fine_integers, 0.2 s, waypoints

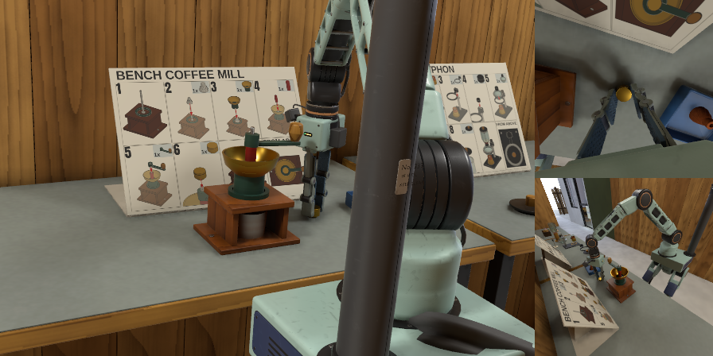R 560 -217 29, 0 0 -100, 48 -88 0, 29. Base. Camera -557 526 506, 83 -47 -31, -47 -88 7
56023,-21708,2927,-30409,-7724,36,2897,0,0,0

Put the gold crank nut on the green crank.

56021,-21709,2933,-30415,-7721,29,1921,7,21,0
